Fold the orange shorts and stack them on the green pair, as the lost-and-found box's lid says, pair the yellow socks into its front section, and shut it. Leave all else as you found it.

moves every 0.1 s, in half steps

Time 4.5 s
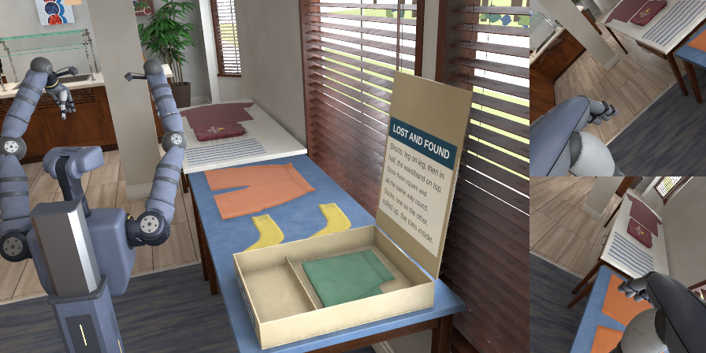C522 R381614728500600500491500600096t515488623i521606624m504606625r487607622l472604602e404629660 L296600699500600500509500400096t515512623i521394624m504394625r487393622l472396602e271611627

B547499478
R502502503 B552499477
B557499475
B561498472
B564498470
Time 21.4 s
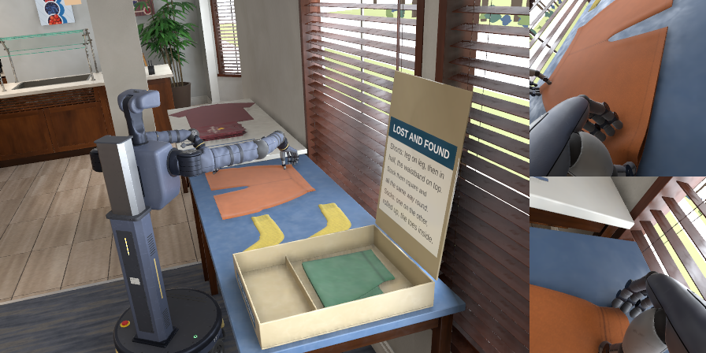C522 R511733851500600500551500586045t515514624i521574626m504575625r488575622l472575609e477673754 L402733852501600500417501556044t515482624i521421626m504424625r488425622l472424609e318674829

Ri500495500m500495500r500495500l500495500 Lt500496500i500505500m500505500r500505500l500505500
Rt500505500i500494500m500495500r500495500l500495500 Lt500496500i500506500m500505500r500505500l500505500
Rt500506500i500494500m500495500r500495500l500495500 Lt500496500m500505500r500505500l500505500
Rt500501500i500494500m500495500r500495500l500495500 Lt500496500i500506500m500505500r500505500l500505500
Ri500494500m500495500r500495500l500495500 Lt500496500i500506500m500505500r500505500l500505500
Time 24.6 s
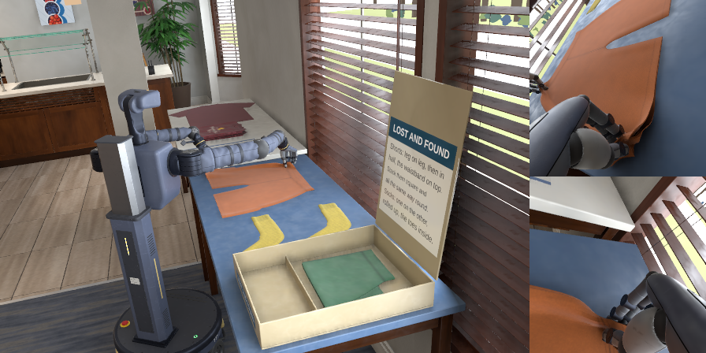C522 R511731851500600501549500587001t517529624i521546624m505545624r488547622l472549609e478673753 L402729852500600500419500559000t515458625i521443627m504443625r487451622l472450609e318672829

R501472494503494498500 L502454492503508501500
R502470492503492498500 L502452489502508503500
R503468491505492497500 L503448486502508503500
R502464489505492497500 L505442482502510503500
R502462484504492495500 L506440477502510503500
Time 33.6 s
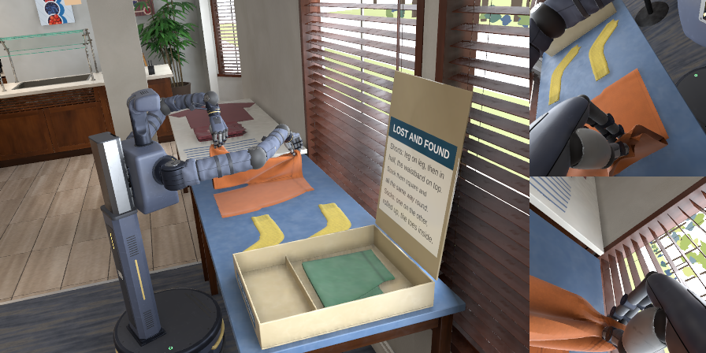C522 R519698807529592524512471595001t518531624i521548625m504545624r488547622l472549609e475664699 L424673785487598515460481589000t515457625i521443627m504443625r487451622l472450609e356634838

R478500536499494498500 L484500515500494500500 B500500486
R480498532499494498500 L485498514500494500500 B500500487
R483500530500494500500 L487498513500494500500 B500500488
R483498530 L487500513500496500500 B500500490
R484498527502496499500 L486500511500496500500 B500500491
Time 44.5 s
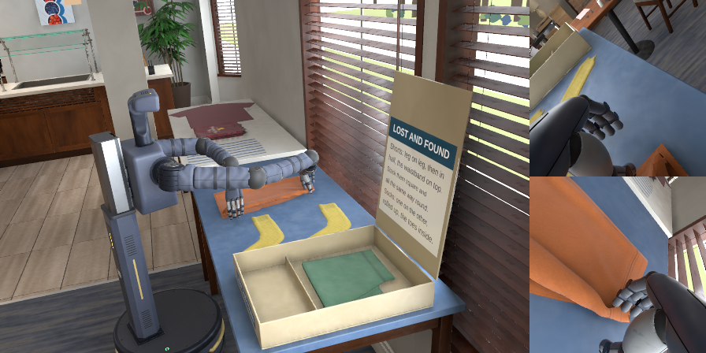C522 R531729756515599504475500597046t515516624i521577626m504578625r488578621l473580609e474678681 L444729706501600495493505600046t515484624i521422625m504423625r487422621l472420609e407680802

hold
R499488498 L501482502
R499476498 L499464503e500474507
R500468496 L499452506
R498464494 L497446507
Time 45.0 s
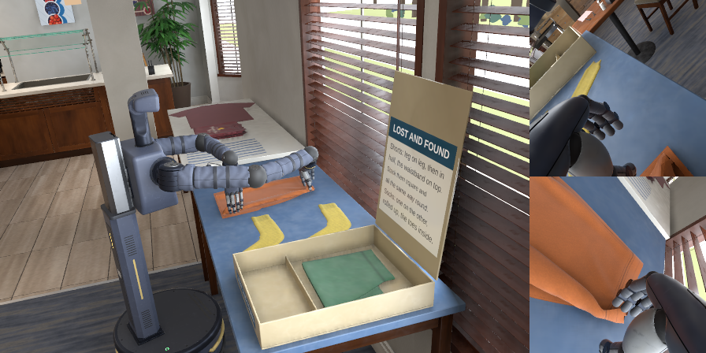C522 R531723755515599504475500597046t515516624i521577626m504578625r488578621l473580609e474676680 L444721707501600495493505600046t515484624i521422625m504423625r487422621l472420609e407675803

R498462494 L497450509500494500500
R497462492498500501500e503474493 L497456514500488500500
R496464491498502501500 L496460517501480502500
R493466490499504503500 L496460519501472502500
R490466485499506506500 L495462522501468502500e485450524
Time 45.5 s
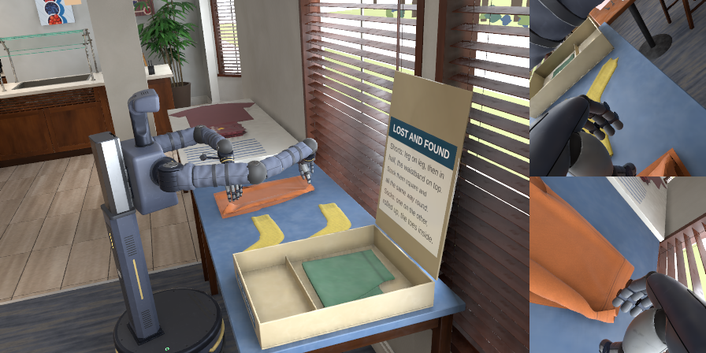C522 R530713753513599503477500597046t515516624i521577626m504578625r488578621l473580609e475671676 L443709711501600496475504597046t515484624i521422625m504423625r487422621l472420609e405666808

R485466481499508506500 L496464527501466502500e481450526
R481466479499508506500 L493468530501466502500e476448530
R478468476500508507500 L494470535501466502500e475452528
R471470474500508507500 L493472540503466501500
R467472471499508506500 L493474540503468501500
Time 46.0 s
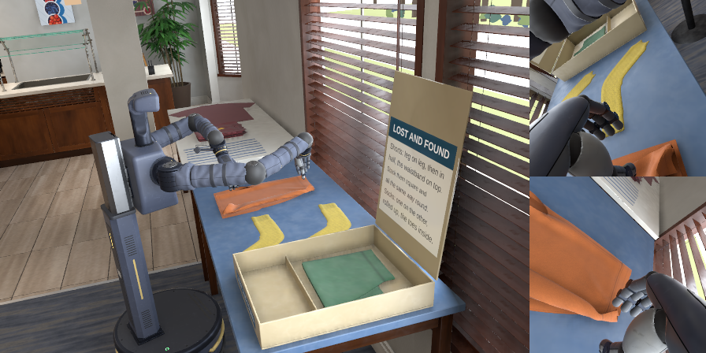C522 R523705746508600501485500599046t515516624i521577626m504578625r488578621l473580609e474667666 L441701721501600498445502584046t515484624i521422625m504423625r487422621l472420609e398652816

R465476468499508506500 L491478541501468502500
R465478468500506507500 L490482544501468502500
R463482469500506507500 L493486545501470502500
R463484469499506506500 L493488545501474502500
R466488470499506506500 L494492542503476501500
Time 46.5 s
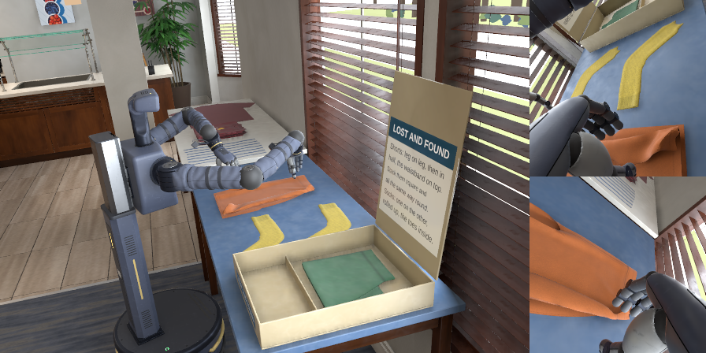C522 R513699737503600501491500600046t515516624i521577626m504578625r488578621l473580609e472666652 L439696734501600499424501565046t515484624i521422625m504423625r487422621l472420609e390645824

R467492471499506506500 L493496538503478501500
R470496476 L493498533501482502500e476484515
R476498482499504503500e489492472 L494498528501486502500
R488498489 L498498516500492500500
R495498496
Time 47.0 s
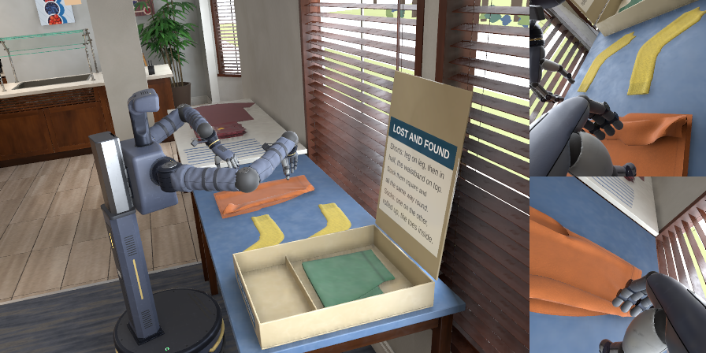C522 R507698732501600500495500600046t515516624i521577626m504578625r488578621l473580609e469665644 L438696740500600500416500555046t515484624i521422625m504423625r487422621l472420609e384642828

hold
L500500500
Rt500496500i500504500m500503500r500504500l500504500 L499500503
Rt500488500i500512500m500512500r500512500l500509500 L503502512500508500500
Rt500480500i500520500m500520500r500518500l500515497 L507506522500518500500
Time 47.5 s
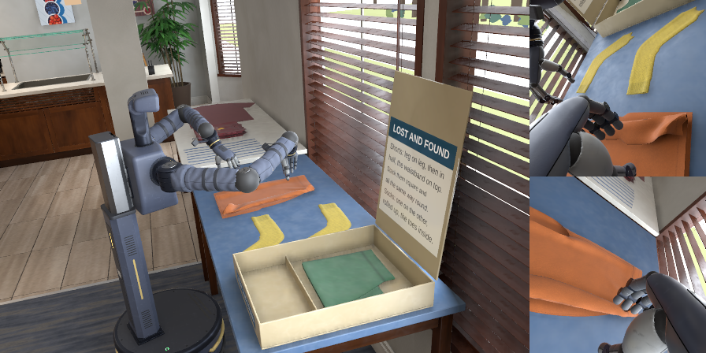C522 R507699732500600500495500600054t515512625i521582626m504581625r488582621l473584609e468665644 L439696741500600500418500557046t515484624i521422625m504423625r487422621l472420609e384643829

Rt500482500i500517500m500518500r500516500l500513496 L511510528500522500500
Rr500511500 L512514530500524500500
Rl500504499 L513518532500526500500
L513524532500528500500
L514528533500528500500
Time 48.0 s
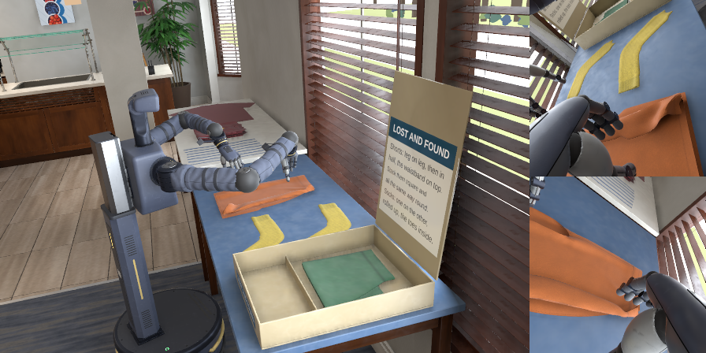C522 R507699732500600500495500600090t515494624i521599626m504599625r488599622l473598606e468665644 L443701751500600500435500576046t515484624i521422625m504423625r487422621l472420609e381653834

Rl500502499 L516532535500528500500
L516536535500530500500
L516538532500530500500
L517540530500528500500
L517542530502526499500
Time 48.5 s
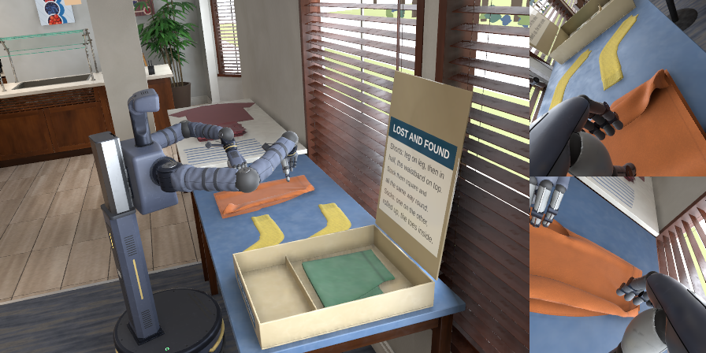C522 R507699732500600500495500600090t515494624i521599626m504599625r488599622l473599605e468665644 L447711759500600499456500590046t515484624i521422625m504423625r487422621l472420609e381666836

L516540528502522499500e507528496
L516540525500516500500e503522498
L515542524500508500500
L513544520
R492502503498498501500 L508542512
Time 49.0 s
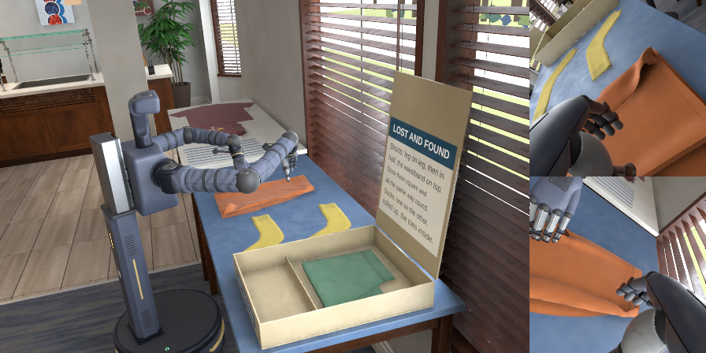C522 R507699733500600500495500600090t515494624i521599626m504599625r488600622l473599605e469666644 L451724766500600500468500595046t515484624i521422625m504423625r487422621l472420609e382673835

R486508504497496499500 L502542503
R480510506496494498500e501492502 L500534500
R478512507496494500500 L500526500
R475512509496494500500 L500520500
R472516508494492499500 L500516500
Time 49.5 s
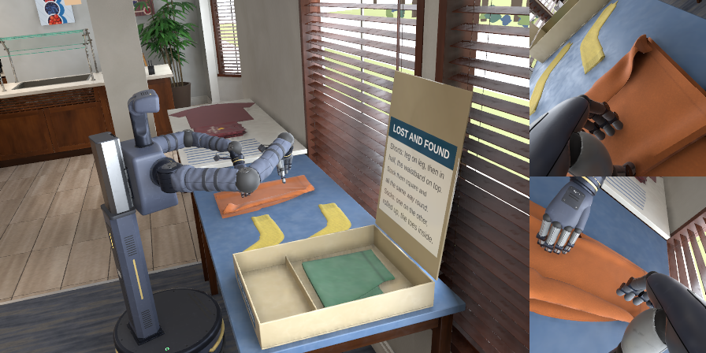C522 R501702734501600496489504599090t515494624i521599626m504599625r488600622l473599605e469665645 L451732766500600500468500595045t515483624i521422625m504423625r487422621l472420609e382678835

R473516510494492499500 L498510501
R470516510493492500500 L498506501
R469516511493492500500 L499504506
R467516512494492499500 L497504509
R467516512494492499500 L495504515t500502501i500501501
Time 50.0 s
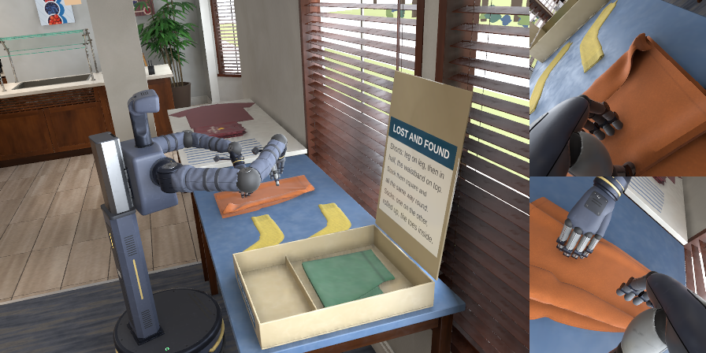C522 R492706737502599490481510598090t515494624i521599626m504599625r488600622l473599605e469666646 L451732767500600500468500595046t515483624i521422625m504422625r487422621l472420609e381679835

R469516511493492500500 L494504516
R470516512493490500500 L495504518
R470516512494492499500 L496504519t501502500
R472516511494492499500 L496504519i500502500
R472514508496492500500 L493504519
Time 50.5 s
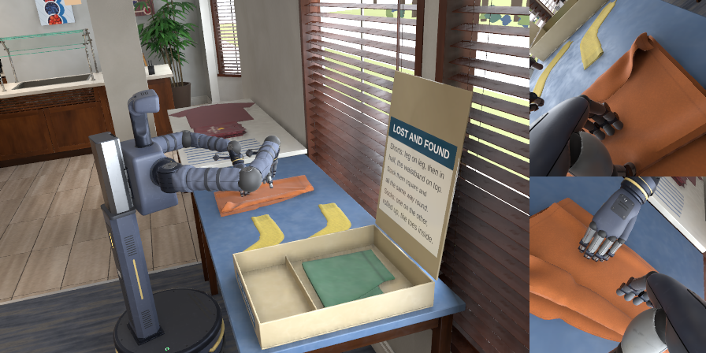C522 R484711740504599484473516595090t515494624i521599626m504599625r488600622l473599605e471667649 L450732771500600500468501595047t515484625i521422626m504422625r487422621l472420609e379679837

R475512509496494500500 L493504519i499503499
R477512508496494500500 L495504518
R479512509496494500500 L495504515m500502500
R484510505497496499500 L497504514
R491504504497498499500
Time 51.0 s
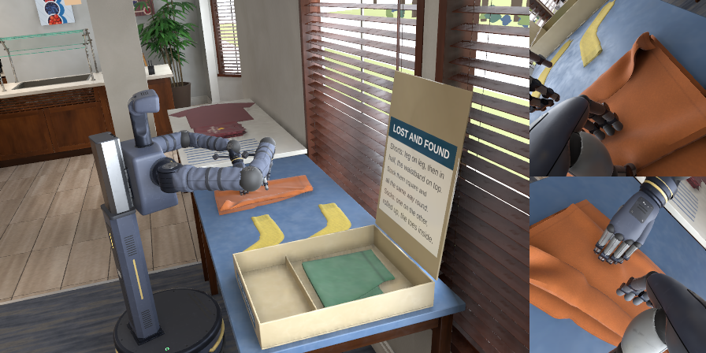C522 R479714741505598481469520593090t515494624i521599626m504599625r488600622l473599605e471667652 L449732775500600499468501595047t515484625i520423625m504422625r487422621l472420609e376680838

Li500501500
hold
Li501501500
R499500498
R492502484
R484502465 Lt500500499
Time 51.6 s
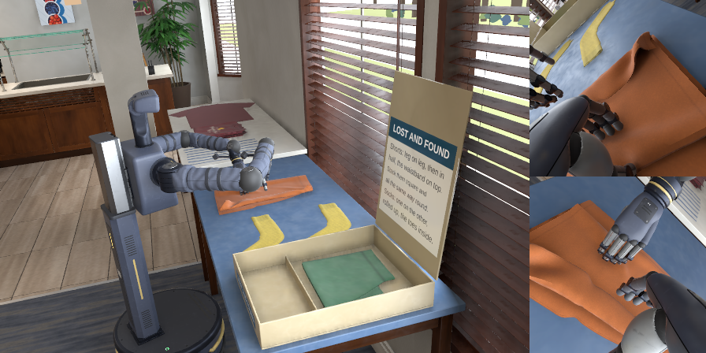C522 R477714739505598480469520593090t515494624i521599626m504599625r488600622l473599605e471667651 L449732775500600499468501595047t515484625i521423625m504422625r487422621l472420609e376680838

R479504456500502500500e484498453 Lm500503499
R477506453e480496446
R477508453500502500500 Li500501500
R476512456500502500500 Li500500501
R477514460500502500500 Lt500499500i500500501m500501500
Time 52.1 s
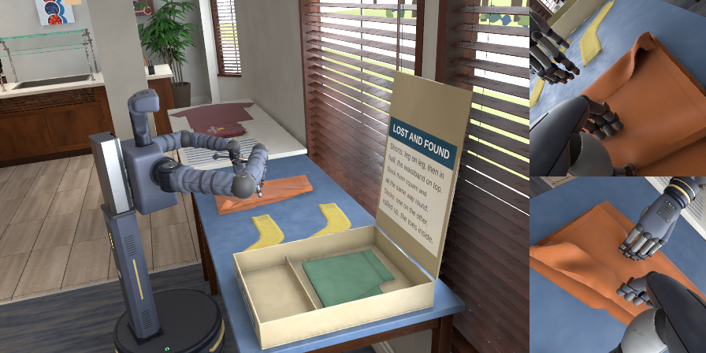C522 R471716726505598481471520594090t515494624i521599626m504599625r488600622l473599605e465668637 L449732775500600499468501595046t515484624i521423626m504424625r487422621l472420609e376679838

R477518465500502500500 Lt500499501m500501501
R480520473500502500500 Li500500499
R481522479500502500500
R484528486 Lm501500500
R486534490
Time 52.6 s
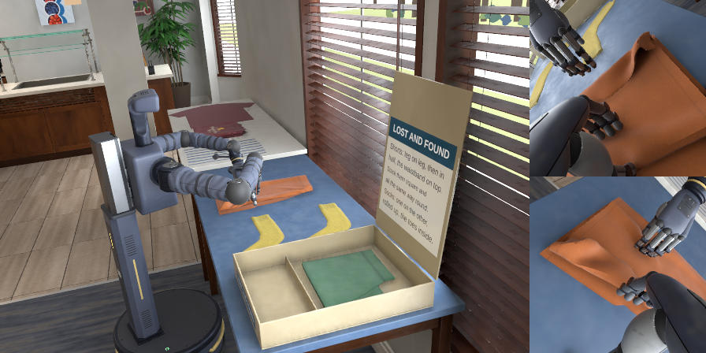C522 R465723720505598481472520594090t515494624i521599626m504599625r488600622l473599605e461670629 L449732775500600500468501595045t515484625i521423625m504424625r487422621l472420609e376679838

R488538493 Lm500499500
R492536495 L498502501
R496526498
R497516499
R498510501 Lt500501500i500500501
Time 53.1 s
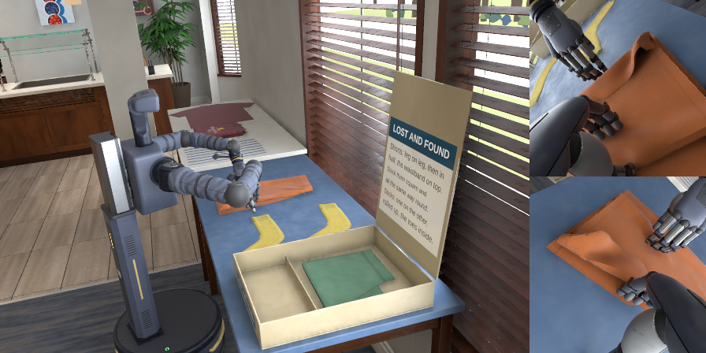C522 R464730719505598481472520594090t515494624i521599626m504599625r488600622l473599605e460672628 L449732775500600500468500595045t515483625i521423625m504423625r487422621l472420609e376679839

R500506500
R500506500
Ri500501499 L498502501m500499500
L499502506
L499502510
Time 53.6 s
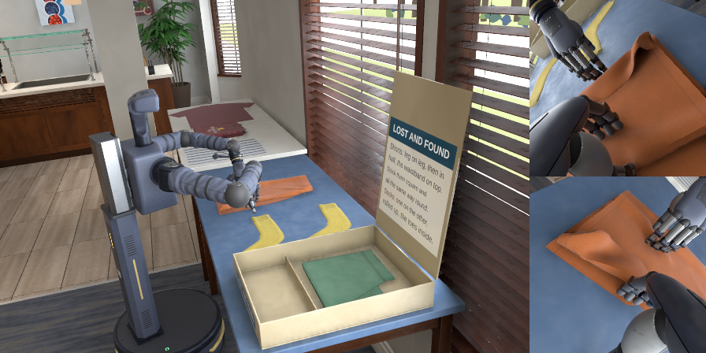C522 R464730719505598482472519594089t515494624i521599625m504598625r488600622l473599605e460672628 L449732776500600500468500595047t515484625i521421626m504422625r487422621l472420609e376679839

Rm501502500 L497502514i499502500
L496502517t501500499
L496502519i500503499
L497502521t501500500i500503499m500501501
Rm500502501 L497502521t500500501
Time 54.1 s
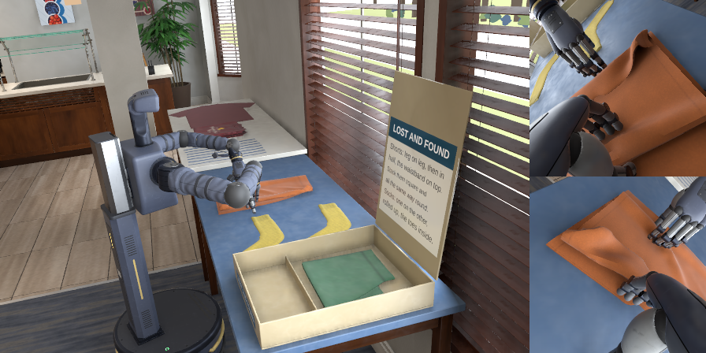C522 R464731719505598482472519594090t515494624i521599625m504599625r488600622l473599605e460672628 L448732780500600500468500595047t516484624i521423625m504421626r487422621l472420609e374680840

L496502519m500502500
L496502519m500503500
L498502518
L498502518
L498502518i501500500m500504499
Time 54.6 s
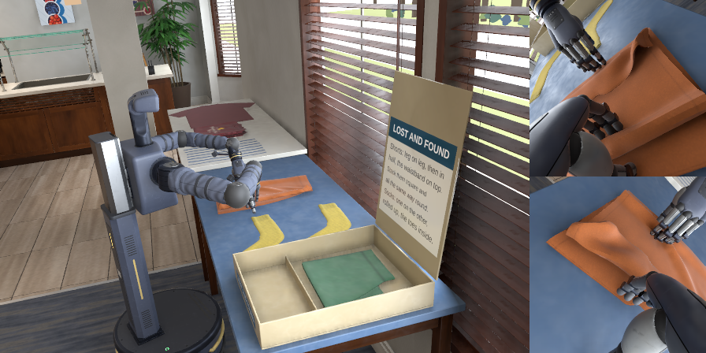C522 R464730719505598482472518594090t515494624i521599625m504599625r488600622l473599605e460672628 L447732785500600500468500595046t516484625i521424625m504421626r487422621l472420609e371680841

L498502516e493494504
L499502513e495494503
Rm500503500 Lm499503499e497496502
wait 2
Li500499501m500501500
R500502500
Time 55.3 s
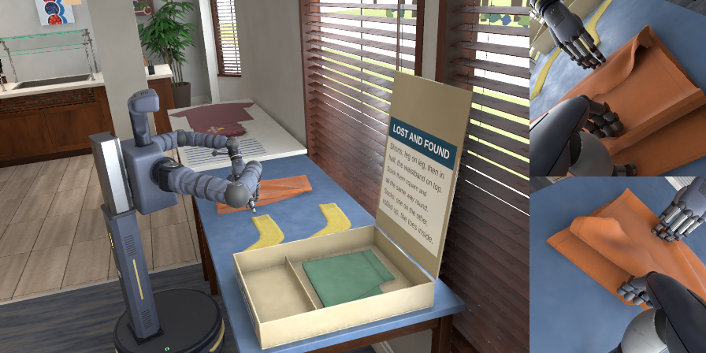C522 R464730719505598482472519594090t515494624i521599625m504599625r488600622l473599605e460672628 L447732787500600500468500595045t516483625i521423625m503424625r487422621l472420609e370679842

R501492502 L500502500m501500500
R500480504 L500504500i500499500
R502472511m501500500 Lm500499500
R504470514m500498500
R505474518e513488520
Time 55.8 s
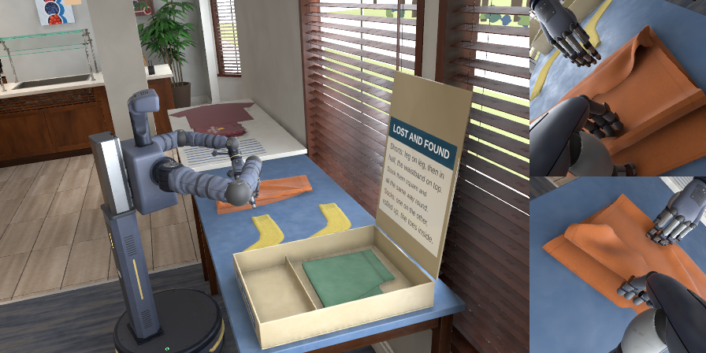C522 R464725721505598481472519594091t515494624i521600625m504601625r488600622l473599605e461671630 L447732787500600500468500595045t516483625i521423626m504424625r487422621l472420609e370679842

R507478526e517486527 L500504500m500499501
R511482536498498501500
R515484545498496501500 Li499499500
R519488552500496500500 Li499499499
R519492555 Lm501498500
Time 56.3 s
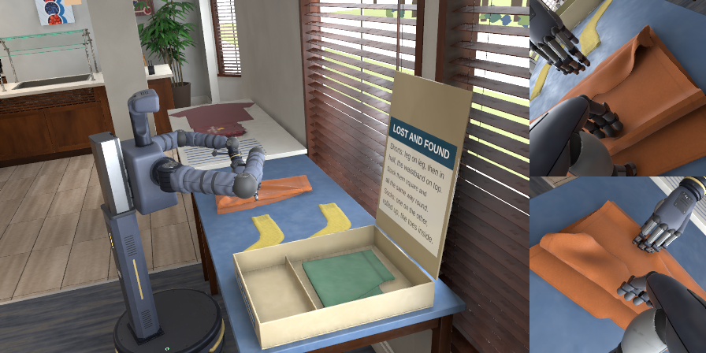C522 R468720731505598481470520593090t515494624i521600625m504600625r488600622l473599605e467669641 L447732787500600500468500595045t516483625i521423625m504424625r487422621l472420609e370679842

R517498556500498500500
R514502555500498500500
R514508555
R513512553 Li500500501m500498501
R512516545
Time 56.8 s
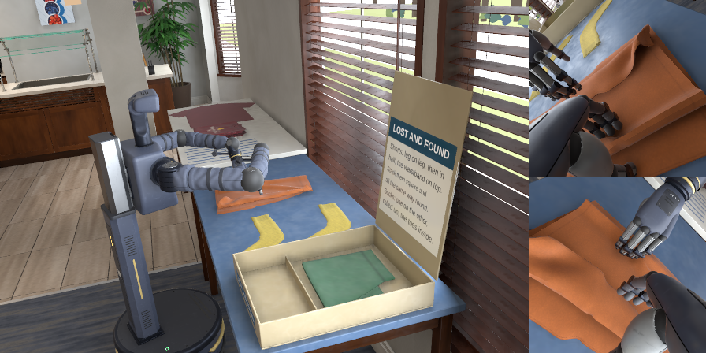C522 R472721747505598480469520593090t515494624i521600625m504600625r488600622l473599605e473670656 L447732787500600500468500595046t516483625i521422625m504423625r487422621l472420609e370679842

R510518534
R507522522
R504526514
R503526508e501508509 Li501500500
R502524503e500504504
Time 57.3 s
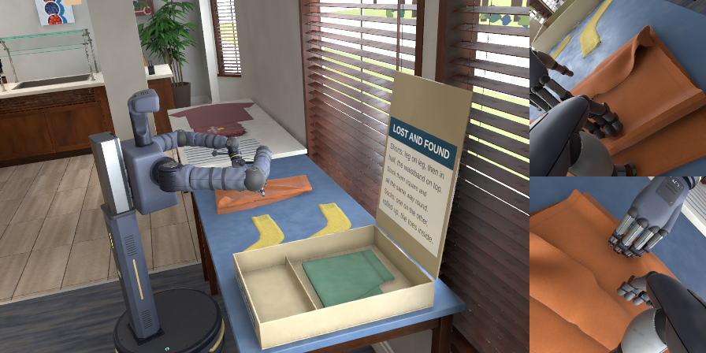C522 R474727753505598480469520593090t515494624i521600625m504600625r488600622l473599605e474672662 L447732787500600500468500595046t516483625i521423626m504423625r487422621l472420609e370679842

R504516495 Lm499499501
R504506488
R506502480
R506502477m500499500
R508500476
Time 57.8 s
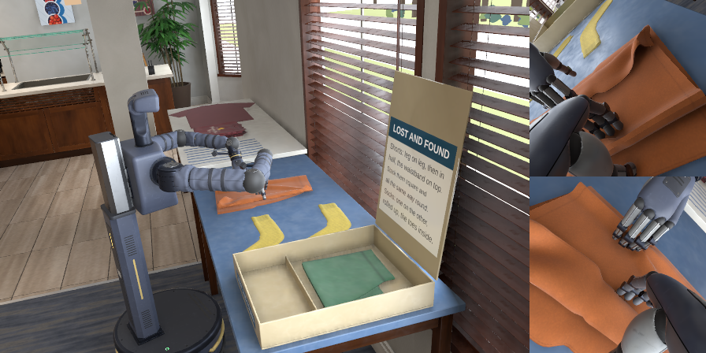C522 R475729749505598481469520593091t515494624i521600625m504601625r488600622l473599605e473673659 L447732787500600500468500595046t516483625i521423625m504423626r487422621l472420609e370679842

R508500476m500498500
R509502473 Lm500499500
R510502472m500498500
R510500472
R509500470m500498501 Li499500500
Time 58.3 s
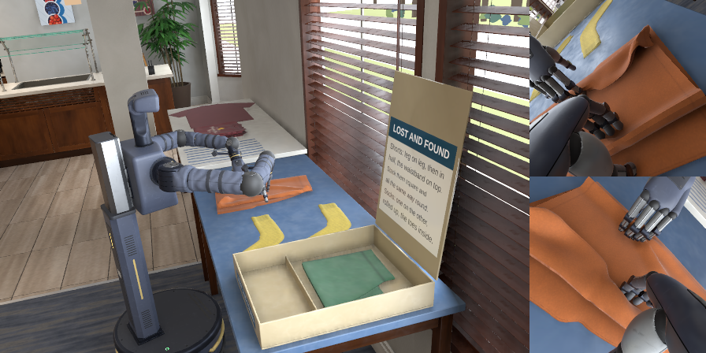C522 R477729742505598481469520593091t515494624i521600625m504600625r488600622l473599605e471673652 L447732787500600500468500595046t516483625i521423625m504422625r487422621l472420609e370679842

R510500467m500498501
R510502467
R511502469m500498500
R511502469
R510502467i500499501e490490473
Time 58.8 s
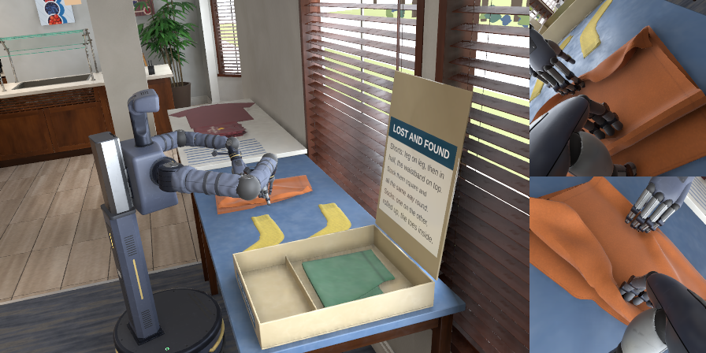C522 R480729733505598481469520593090t515494624i521600625m504599625r488600622l473599605e469673644 L447732787500600500468500595046t515483625i521423625m504422625r487422621l472420609e370679842

R512502466m500499500e489490472
R510502467 Li501501500m501499500
R511502469
R509502470
R510500472m500499500
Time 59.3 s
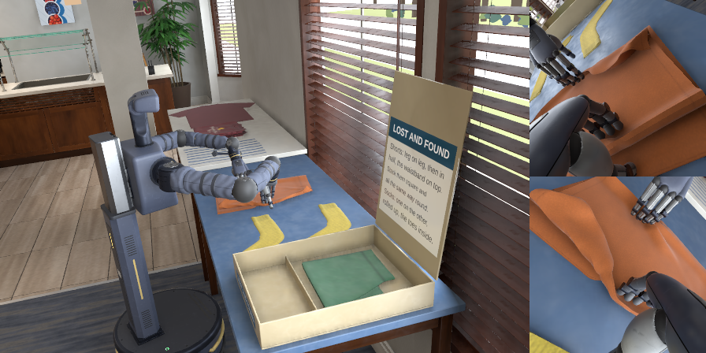C522 R483730724505598481469520593090t515494624i521600626m504598625r488600622l473599605e465672637 L447732787500600500468500595046t515483625i521423625m505422625r487422621l472420609e370679842

R509500473 Lm500500501
R507500474
R506500477m500501500
R509500480
R507500481 Lm499500500
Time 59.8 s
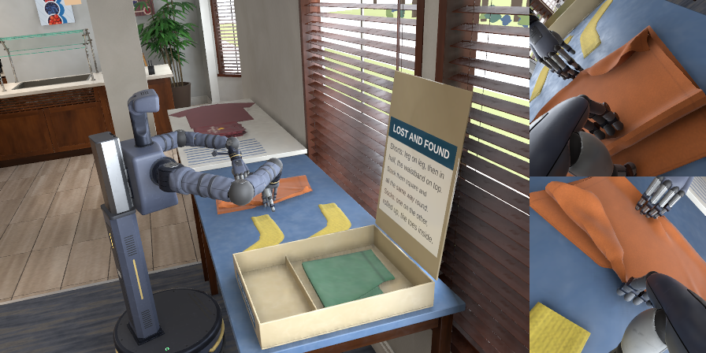C522 R485730717505598481469520593090t515494624i521599626m504599625r488600622l473599605e463672633 L447732787500600500468500595046t515483625i521423625m505422626r487422621l472420609e370679842

R505500485 Li499500500
R502500492
hold
Li500499500
Lm500501500
R500498500
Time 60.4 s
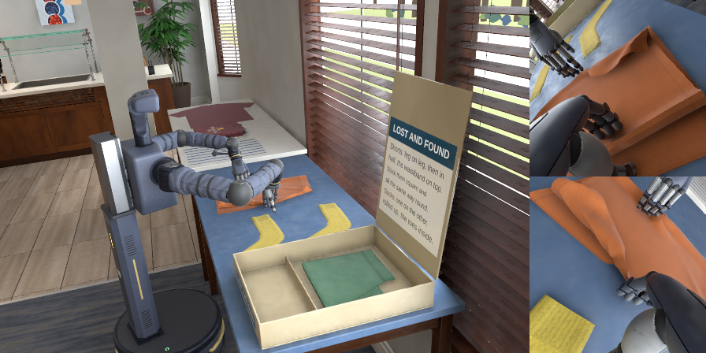C522 R485730715505598481469520593090t515494624i521599626m504599625r488600622l473599605e462672631 L447732787500600500468500595046t515483625i521423625m504422625r487422621l472420609e370679842

R494490502
R487480501
R482474502
R479470504
R474472507500496500500
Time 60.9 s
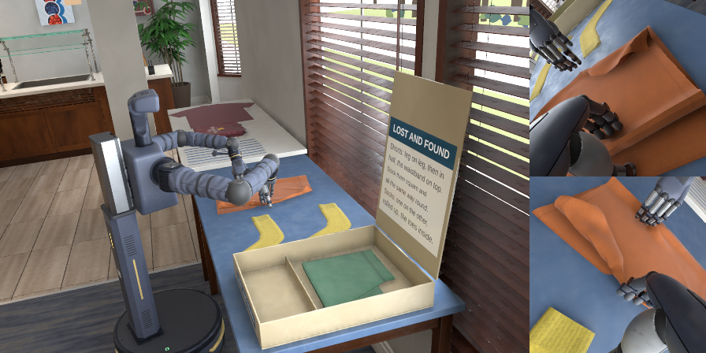C522 R482724715505598481469520593090t515494624i521599626m504599625r488600622l473599605e461671630 L447732787500600500468500595046t515483625i521423625m504423625r487422621l472420609e370679842

R469476511499494503500 Li501499500
R463480517499492503500
R456480521499492503500
R454478528499490503500
R450480533499490503500e515490524
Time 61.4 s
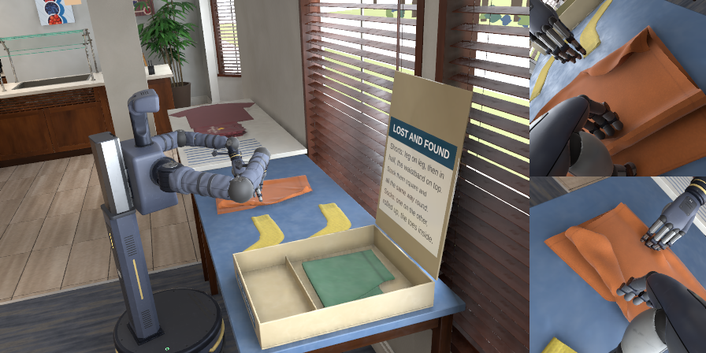C522 R469717721505598481460520590090t515494624i521599626m504599625r488600622l473599605e463669633 L447732787500600500468500595046t515483625i521423625m504423625r487422621l472420609e370679842

R446486535499490503500e517490527
R445492536499490503500e515494531
R445496536501492502500e515496531
R443500534
R443506534500498500500
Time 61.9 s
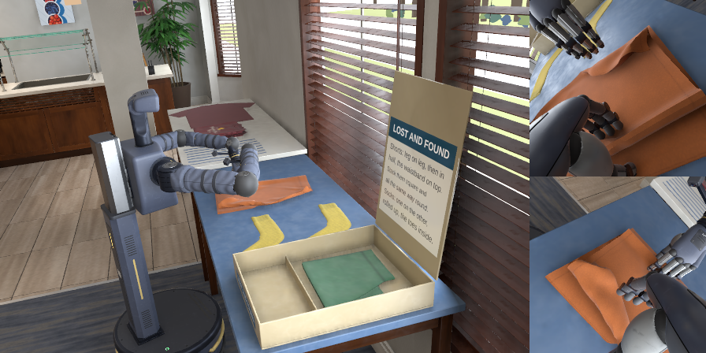C522 R454716731505598481454519587090t515494624i521599626m504599625r488600622l473599605e467668641 L447732787500600500468500595046t515483625i521423625m504423625r487422621l472420609e370679842

R443512534
R447516532
R454518528 Li500500501
R463520519
R472522511
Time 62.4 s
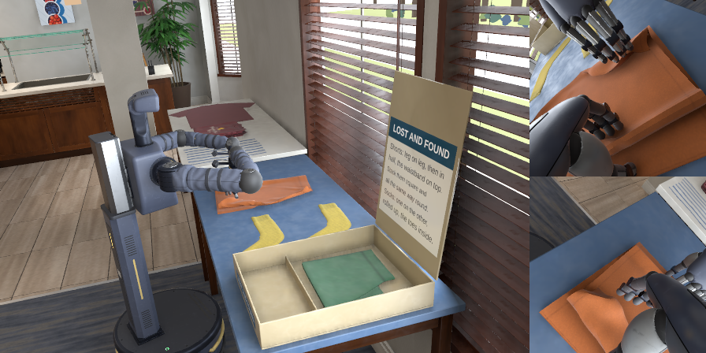C522 R441721738505598481454520587090t515494624i521599626m504599625r488600622l473599605e471669651 L447732787500600500468500595046t515483625i521423626m504423625r487422621l472420609e370679842

R482528505 Li499500500m501500500
R488532500
R493532500
R494528499 Li500499500
R497518492e497502492
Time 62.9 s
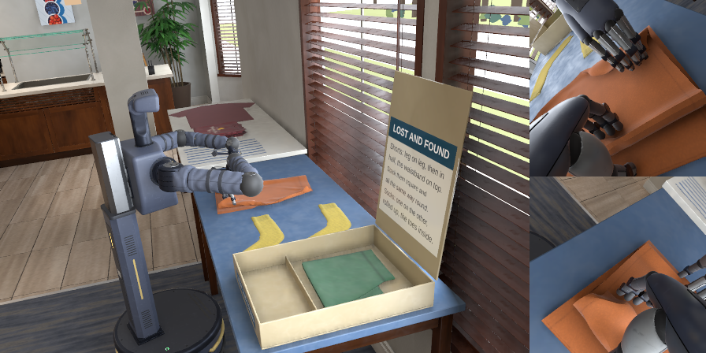C522 R438729738505598481454519587090t515494624i521599626m504599625r488600622l473599605e471673652 L447732787500600500468500595046t515483625i521423626m505423625r487422621l472420609e370679842

R503506486e495494482 Lm499500501
R504500481
R504502476 Lm499500500
R505502475
R504500473
